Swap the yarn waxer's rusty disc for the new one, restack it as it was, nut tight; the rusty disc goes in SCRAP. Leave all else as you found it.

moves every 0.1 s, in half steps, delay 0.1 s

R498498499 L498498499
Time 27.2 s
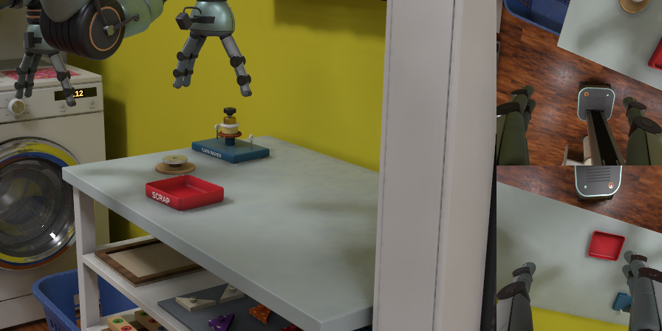C515 R485561617500600500420500561126t500425646i512574647m488574647e440528557 L397577671500600500580500439126t500575645i512426647m488426647e350534609

B500501498
B501504491
B501507482
B502511472
B503514463
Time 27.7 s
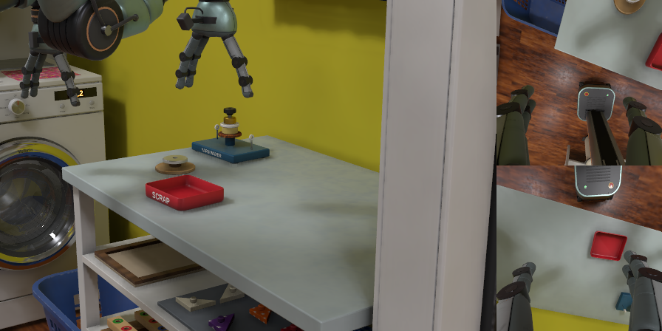C515 R487561613500600500424500565126t500425646i512574647m488574647e439528555 L402576671500600500576500435126t500575645i512426647m488426647e351534612

B504517456
R498498499 B505520448
B505523441
B506525436
B507528430
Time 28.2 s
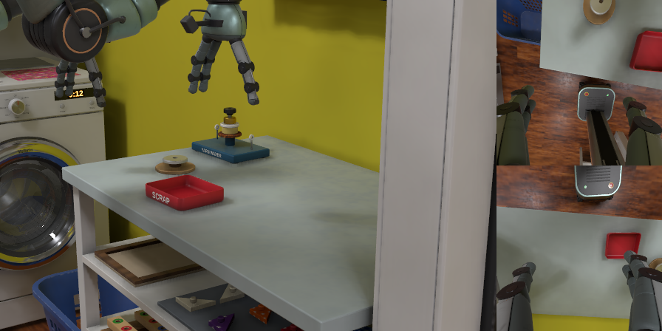C515 R492561597500600500438500579126t500425646i512574647m488574647e433528550 L420577671500600500562500421126t500575645i512426647m488426647e359534623

B507529426
B507530421
B508531419
B508531419
B508531419
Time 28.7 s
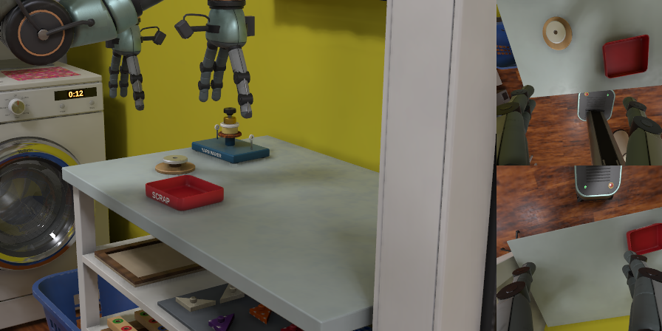C515 R492561572500600500464500593126t500425646i512574647m488574647e422528545 L445576665500600500536500407126t500575645i512426647m488426647e373534636

B508531419
B508531420
B508530423
B507528427
B506526431
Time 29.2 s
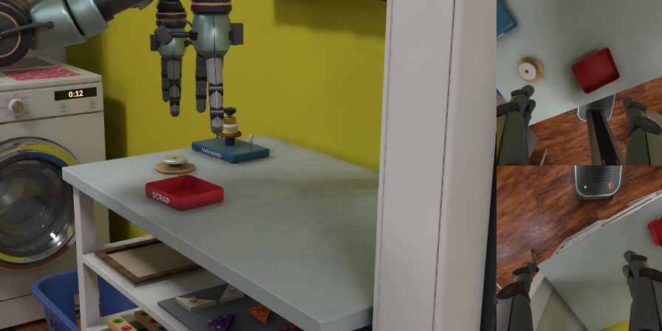C515 R486561549500600500493500600126t500425646i512574647m488574647e411528543 L468577651500600500507500400126t500575645i512426647m488426647e390534645

B505523439
B505522444
B504519452
B504516460
B503513467
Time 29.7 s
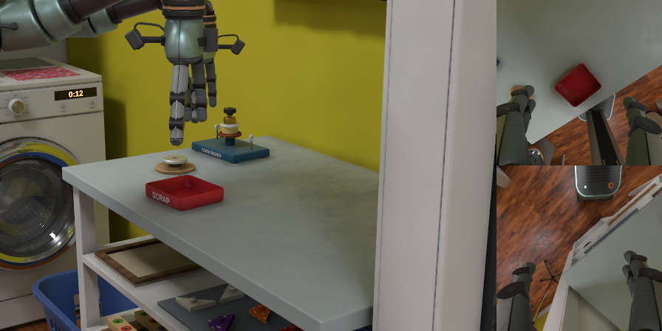C515 R478561535500600500513500599126t500425646i512574647m488574647e403528543 L480577638500600500487500401126t500575645i512426647m488426647e403534648

B502509475
B501505485
hold
hold
hold
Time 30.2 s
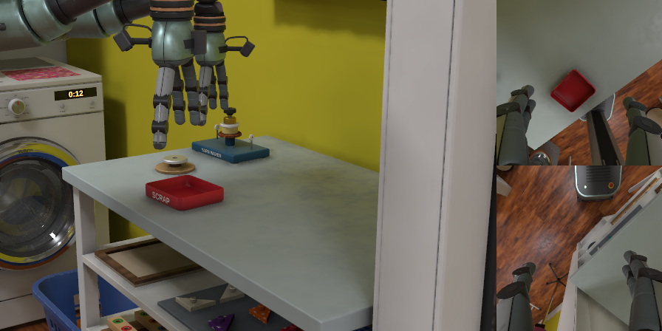C515 R475561531500600500518500598126t500425646i512574647m488574647e401528544 L483577634500600500482500402126t500575645i512426647m488426647e406534648

hold
hold
hold
R497506500e503508500 L497506500e503508500
R497522500e503522500 L497522500e503524500
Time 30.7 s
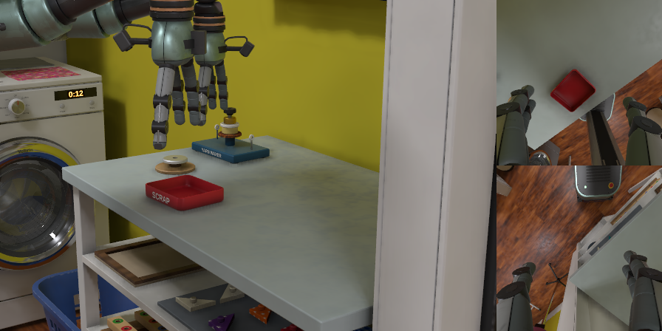C515 R475563531500600500518500598126t500425646i512574647m488574647e401529544 L483578634500600500482500402126t500575645i512426647m488426647e406535648

R497538500e501536498 L497538500e503536500
R498548499e500542497 L498548499e502540501
R498550499e500542497 L498550499e500542500
R497542500e501540498 L498542499e503540500
R497538500e503540500 L497538500e503540500
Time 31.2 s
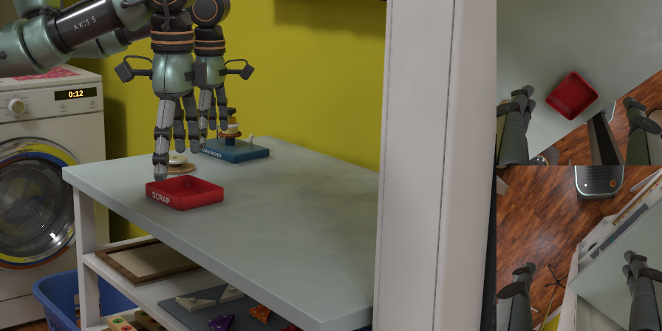C515 R475574531500600500518500598126t500425646i512574647m488574647e400540544 L483590634500600500482500402126t500575645i512426647m488426647e406545648

R497536500e503540500 L497538500e503540500
R499536502e503538500 L497536500e503540500
R499534502e506540499 L497534500e504540501
R498520499e506532499 L499520502e506534499
hold
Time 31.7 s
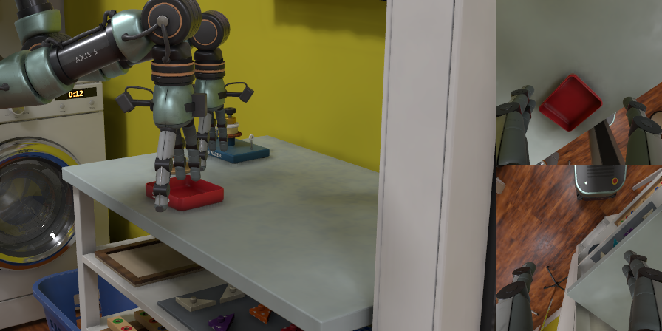C515 R475584531500600500518500598126t500425646i512574647m488574647e401550544 L483599634500600500482500402126t500575645i512426647m488426647e406556648

hold
R497498500
hold
L498500499
L499498504500506500500t500493500i500507500m500507500
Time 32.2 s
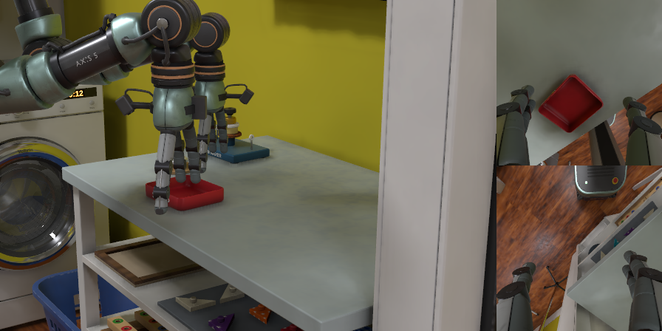C515 R475584531500600500518500598126t500425646i512574647m488574647e401551544 L483599634500600500482500402126t500575645i512426647m488426647e406556648

L500496517500522500500t500488500i500512500m500512500
L501496537500542500500t500489500i500512500m500512500
L502494560500568500500t500491500i500511500m500511500
L503492576500588500500t500493500i500511500m500511500
L505490584500598500500t500494500i500511500m500511500
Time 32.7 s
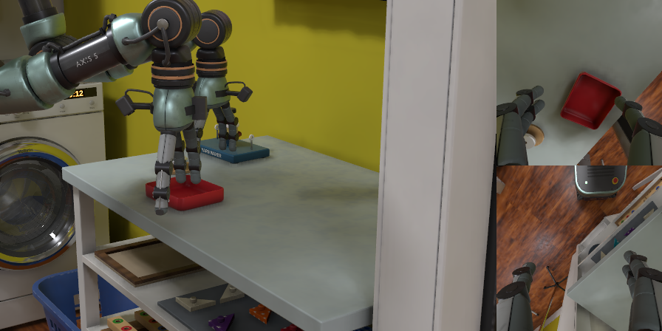C515 R475584531500600500518500598126t500425646i512574647m488574647e401551544 L484598648500600500431500427097t500559646i512445647m488445647e408557660

L505490587500600500500t500494500i500511500m500511500
L505490587500602500500t500494500i500511500m500511500
L505490584500600500500t500493500i500511500m500511500
L505490584500600500500t500492500i500511500m500511500
L503490583500600500500t500491500i500512500m500512500
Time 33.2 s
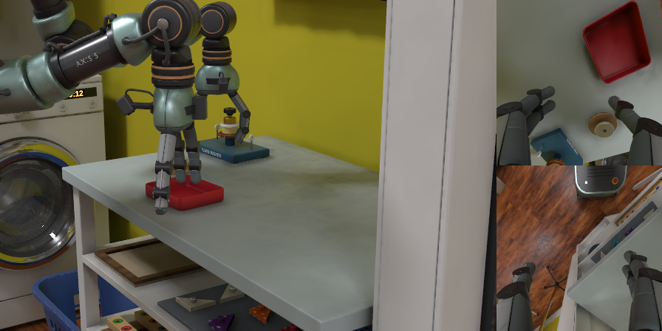C515 R475584531500600500518500598126t500425646i512574647m488574647e401551544 L486595671500600500401500512071t500549646i512461647m488461647e409552683

L505490584500602500500t500491500i500505500m500505500
L505490584500602500500t500491500i500505500m500505500
L505488584500600500500t500491500i500503500m500503500
L505488584500600500500t500499499
L505490584500602500500t500489498i500511498m500511498
